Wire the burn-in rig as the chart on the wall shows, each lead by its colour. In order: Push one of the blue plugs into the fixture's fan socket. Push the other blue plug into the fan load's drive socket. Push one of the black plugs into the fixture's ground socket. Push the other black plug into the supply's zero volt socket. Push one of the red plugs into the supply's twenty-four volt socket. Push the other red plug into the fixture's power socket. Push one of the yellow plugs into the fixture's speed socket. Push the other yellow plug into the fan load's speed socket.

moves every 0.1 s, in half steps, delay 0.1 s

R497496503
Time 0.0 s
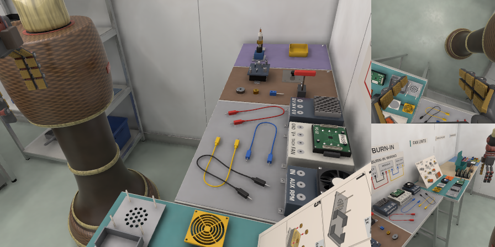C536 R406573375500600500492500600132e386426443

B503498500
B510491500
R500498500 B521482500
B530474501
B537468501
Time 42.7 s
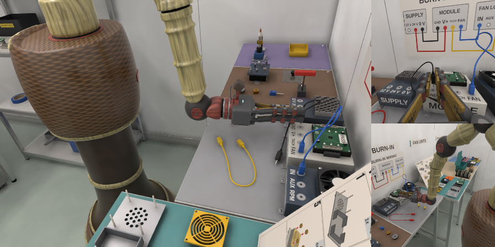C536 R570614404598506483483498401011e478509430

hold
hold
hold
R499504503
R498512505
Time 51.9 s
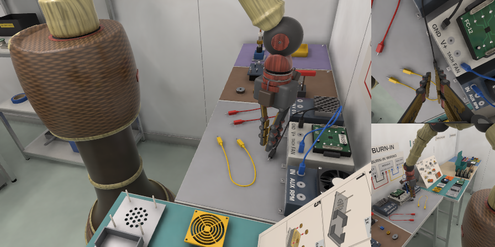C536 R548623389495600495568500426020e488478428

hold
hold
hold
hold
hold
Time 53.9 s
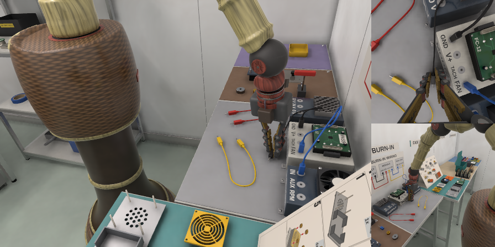C536 R552633391515599505582491444012e486483423

hold
hold
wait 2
R496484502
R496468502
R500440504503502497500
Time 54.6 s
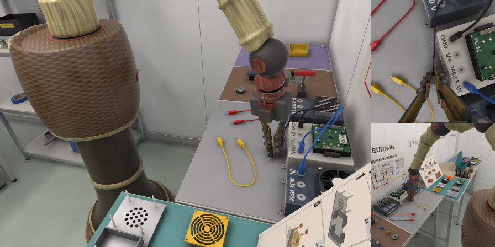C536 R552631391515599505582490444011e485481424

R500420511508506494500
R508398529525514487500
R515388548544522480500
R523388562563528470500
R527394565572532459500
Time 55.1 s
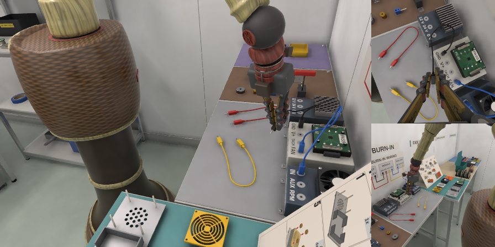C536 R555607400530592526572496431011e476467423

R523396562574536450500
R520394553572542444500
R511398543564548441500
R506414534554554441500
R500454526539560447500
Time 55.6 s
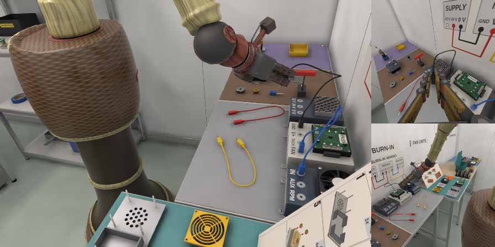C536 R560583412578544545544514411011e463466421

R498502520525564457500
R502560516510564466500
R511600517494560474500
R535612527478548479500
R558600535471534482500
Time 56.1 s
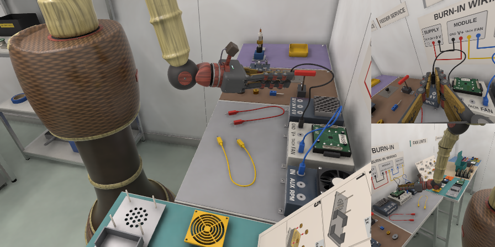C536 R563597416599515503501510401011e470487431

R565580536477518486500
R556566531486506488500
R534544519492500492500
R515530511
R504512505
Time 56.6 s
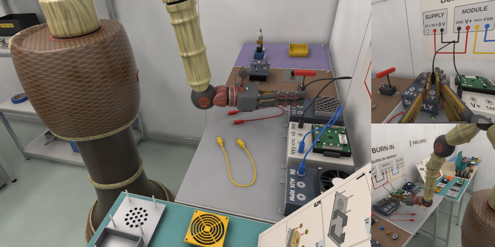C536 R576613422600506494494498400011e479508439

R500504504500500500500
hold
hold
hold
hold
hold
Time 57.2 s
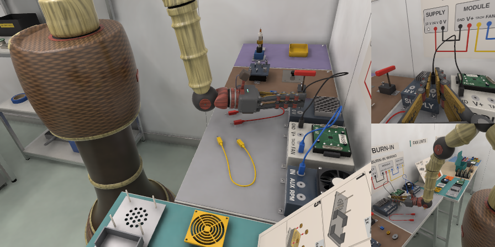C536 R576614422600506494494498400011e480509439

hold
R497504503497500499500
R498512505496500500500
R498516505496500500500
R499512503
R496512502
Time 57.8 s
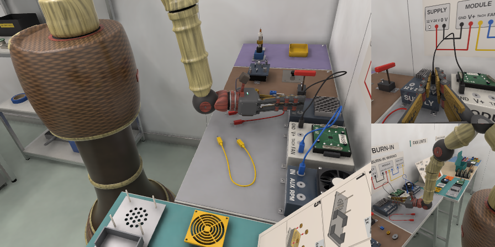C536 R576617423600506494494496400011e480512439

R496512502
hold
hold
hold
R494504502499500503500
R494510502
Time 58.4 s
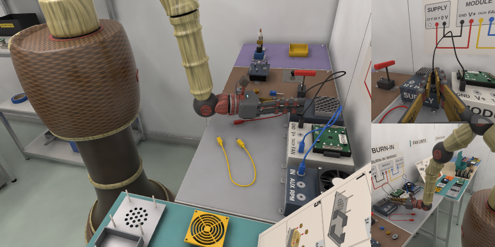C536 R576619423600505494494496400011e481515439

R493518503500500504500
R491526504
R491526504500500506500
R491518504
R494506502500502506500
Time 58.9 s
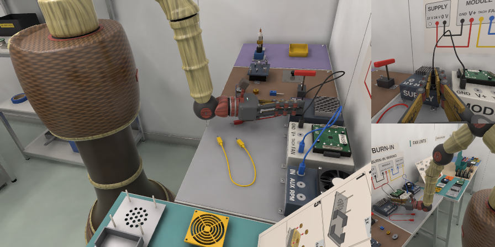C536 R576620423600504494495495400011e481517439

R496494502502502504500
R496498500
R494504500499500503500
R494506502
R494506502499500503500
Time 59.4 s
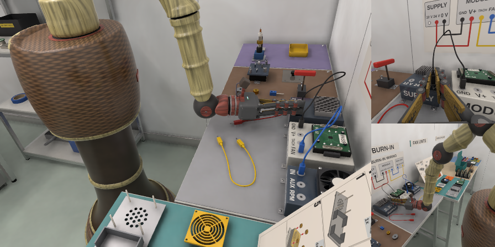C536 R576620423600505494494496400011e481516439

hold
hold
R496500502
R498496501501500502510
hold
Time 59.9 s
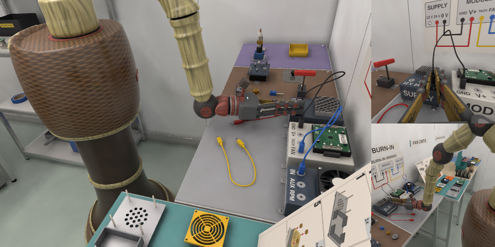C536 R576620423600506494494496400011e481516439

hold
hold
R497494503
R497494503
hold
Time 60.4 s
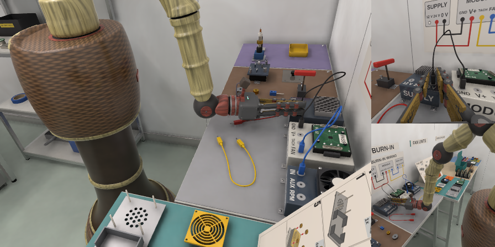C536 R576620423600506494494496400021e481515439

hold
R486496502501502502500
R471494503502502506500e475486508
R446488505505502511500
R424478505513500516500
R406472504535490522500
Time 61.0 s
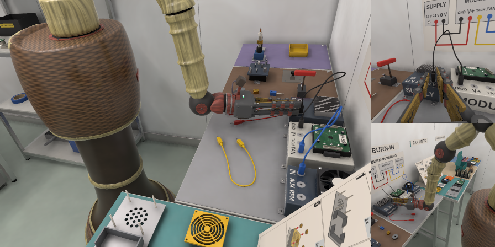C536 R569619423599512493493498400021e475508439

R406460502558478526508
R419460499571466529500
R436466498568460533500
R452472498554456541500
R459474500538454549500
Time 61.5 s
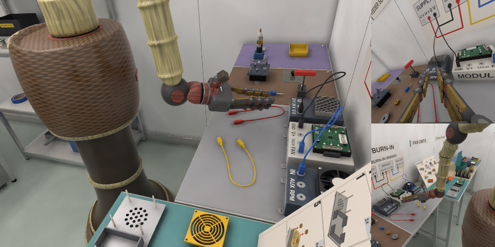C536 R549611424591531526510546412028e465487421

R460474503517454558500
R461476505501454565500
R464478506483458568500
R464482508466464570500
R464488513452470567500
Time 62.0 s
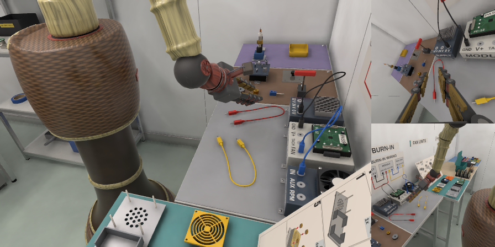C536 R540607424550568555511558419029e468465421

R465490515443474560500
R463498515440478549500
R465504515441482540500
R461514516446484531500
R463524515451484523500
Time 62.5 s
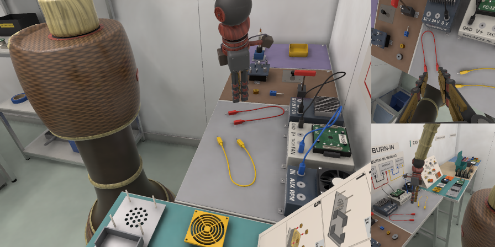C536 R531607428504598519508519402029e477450441

R470532512465488515500
R482530508482494508500
R491518504493498505500
R496506500
hold
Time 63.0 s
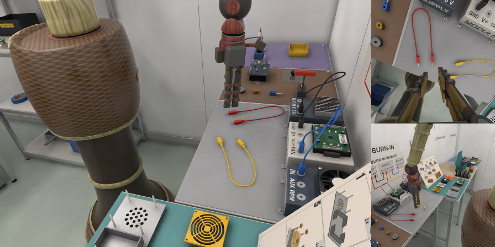C536 R526614430494600499514500401029e482453448

hold
hold
R532528509500498500500
R560558514500496500500
R561574516500496500500
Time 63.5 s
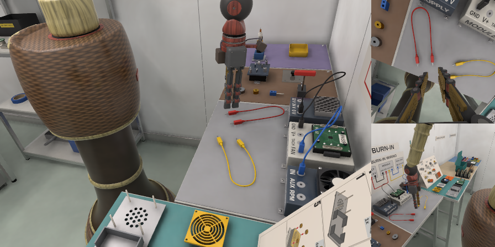C536 R530617430494600499515500401029e487459448

R541564509499496498500
R513546505
R499530503
R492520501
R494518500
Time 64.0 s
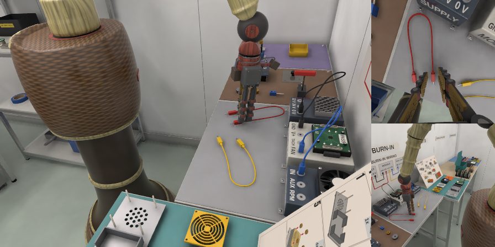C536 R537631432494600499517500401029e493470448

R498514501
R501510502500500500471
hold
hold
hold
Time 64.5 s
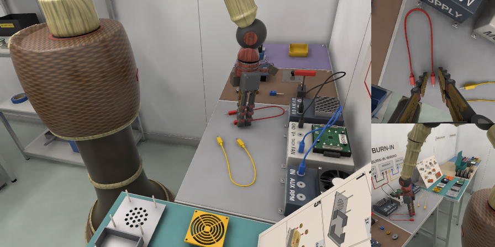C536 R537634432494600499517500401029e494472447

hold
hold
hold
hold
hold
